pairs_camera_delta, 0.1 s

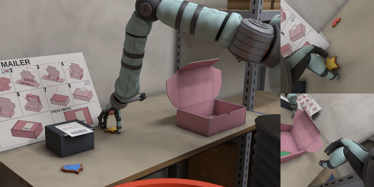R 431 -134 1526, -23 94 24, -90 -30 32, 29, tips 13 18 104, 18 60 105, 3 60 105. L -107 127 1358, -1 97 24, 73 18 -66, 65, tips 13 -1 105, 18 -78 105, 3 -79 105. Base. Camera 471, 1 -97 -25

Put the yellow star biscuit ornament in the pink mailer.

R: position x=+0 y=+0 z=+1 rotation rx=-0.1 ry=+0.0 rz=+0.0 grip=+1 thumb thumb_x=+0 thumb_y=+0 thumb_z=+0 index index_x=+0 index_y=+0 index_z=+0 middle middle_x=+0 middle_y=+0 middle_z=+0 | L: position x=+1 y=+1 z=+1 rotation rx=+0.0 ry=-0.1 rz=-0.2 grip=+1 thumb thumb_x=+0 thumb_y=+1 thumb_z=+0 index index_x=+0 index_y=-1 index_z=+0 middle middle_x=+0 middle_y=+0 middle_z=+0 | base forward=+0 left=+0 turn_left=+0.0
